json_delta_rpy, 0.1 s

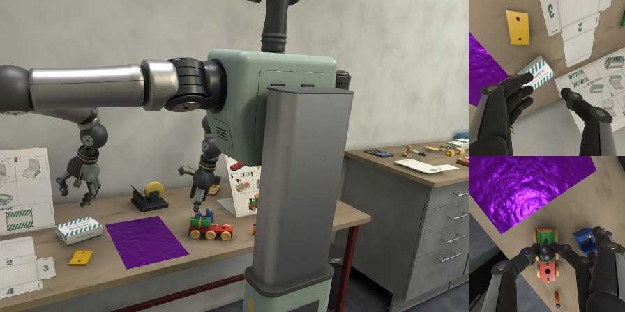R 369 47 119, 12 16 -98, 88 -47 3, 12, tips 0 -18 144, 23 79 145, 0 12 146, -23 78 145. L 425 443 197, 38 20 -90, 34 88 34, 45, tips 0 32 144, 23 -31 146, 0 -30 146, -23 -30 146. Base. Camera -735 571 669, 82 -50 -28, -50 -86 7

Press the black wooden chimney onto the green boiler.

{"right": {"position": {"x": 0.6, "y": 0.9, "z": -2.0}, "rotation": {"roll": -0.6, "pitch": -0.6, "yaw": 0.0}, "grip": 0.00}}
